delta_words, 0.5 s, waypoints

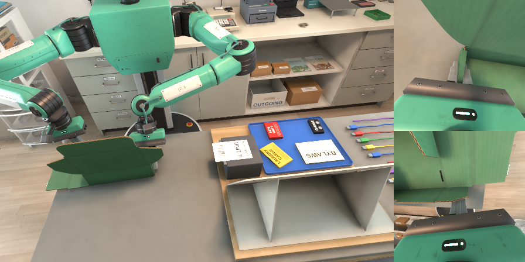R -451 624 556, 16 99 -1, -97 15 -20, 0. L -184 637 474, 7 83 -55, -99 -1 -14, 9. Base. Camera 659, -4 71 70, 100 5 0

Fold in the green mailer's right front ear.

R right 28 down 4 near 49 tipaway 0 L right 1 down 4 near 1 tipnear 1 close 9 B500500500
